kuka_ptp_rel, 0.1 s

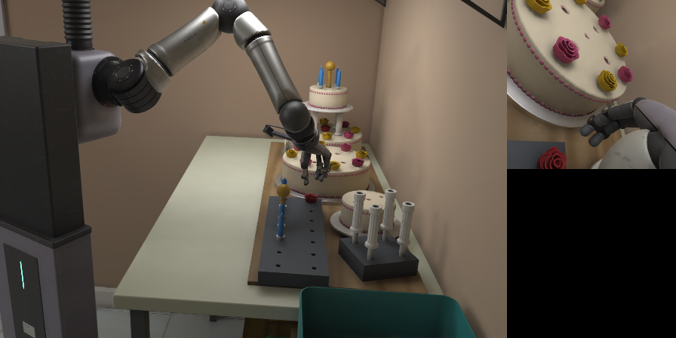R joints 135 23 -62 110 101 -52 -125, 330 -506 102, 0 0 -100, 97 -24 0, 36, tips 12 15 104, 20 64 105, 5 63 105, -8 34 55. Torso joints 774. Base. Camera -800 -1043 547, 80 51 -32, 54 -84 3

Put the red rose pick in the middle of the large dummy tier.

PTP_REL {A1 -0.03, A2 0.13, A3 0.05, A4 -0.03, A5 0.07, A6 0.03, A7 -0.15}
GRIP(36.8)
